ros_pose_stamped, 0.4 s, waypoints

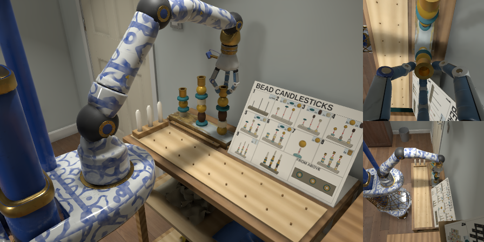R 595 -1 238, 1 9 -100, 90 -44 -3, 33, tips 0 -27 146, 25 14 147, -16 9 146. Base. Camera -252 -702 688, 58 66 -47, 74 -67 -4
pose: {position: {x: 0.5949, y: -0.0015, z: 0.2377}, orientation: {x: -0.849, y: -0.527, z: -0.028, w: 0.036}}
gripper: {position: 0.0332}
thumb: {thumb_x: 0.0000, thumb_y: -0.0270, thumb_z: 0.1461}
index: {index_x: 0.0248, index_y: 0.0140, index_z: 0.1466}
middle: {middle_x: -0.0162, middle_y: 0.0085, middle_z: 0.1463}
base: {forward: 0.0000, left: 0.0000, turn_left: 0.000}

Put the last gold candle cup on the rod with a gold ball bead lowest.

pose: {position: {x: 0.5945, y: 0.0056, z: 0.2356}, orientation: {x: -0.826, y: -0.564, z: 0.000, w: 0.001}}
gripper: {position: 0.0328}
thumb: {thumb_x: 0.0000, thumb_y: -0.0262, thumb_z: 0.1457}
middle: {middle_x: -0.0159, middle_y: 0.0086, middle_z: 0.1462}
base: {forward: 0.0003, left: 0.0004, turn_left: 0.000}
